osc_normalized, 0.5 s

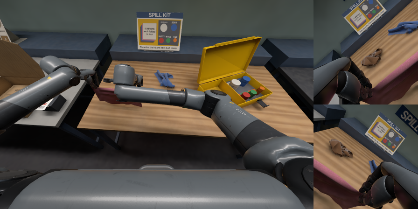R 540 121 210, 0 0 -100, 99 -16 0, 0, tips 16 33 125, 24 49 125, 6 48 125, -14 43 56. L 577 366 210, 0 0 -100, -99 15 0, 0, tips 16 -36 124, 24 -50 125, 6 -48 125, -14 -43 56. Base. Head 0 55. Camera 122 0 660, 57 0 -82, 0 -100 0

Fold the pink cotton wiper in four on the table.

[-0.038, -0.416, 0.019, -0.012, 0.006, -0.147, 1.00, 0.000, 0.000, 0.000, 0.000, 0.000, 0.000, 0.000, 0.000, 0.000, 0.000, 0.000, 0.000, 0.104, -0.439, 0.021, 0.002, 0.009, -0.151, 1.00, 0.000, 0.000, 0.000, 0.000, 0.000, 0.000, 0.000, 0.000, 0.000, 0.000, 0.000, 0.000, 0.000, 0.000, 0.000, 0.000, 0.000]
